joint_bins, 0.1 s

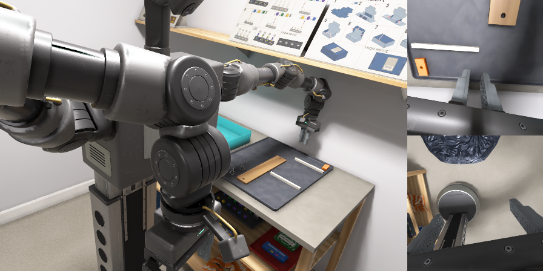R joints 135 37 -120 128 -68 26 169, 423 -260 347, 0 0 -100, 13 -99 0, 110. L joints 84 91 -117 42 -66 24 122, 177 856 110, 0 0 -100, -97 25 0, 19. Torso joints 792. Base. Camera 619 -480 733, -57 69 -44, 74 66 9

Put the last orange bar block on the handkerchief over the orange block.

128 128 128 128 128 128 127 255 129 129 129 129 127 126 128 43 128 150 128 131
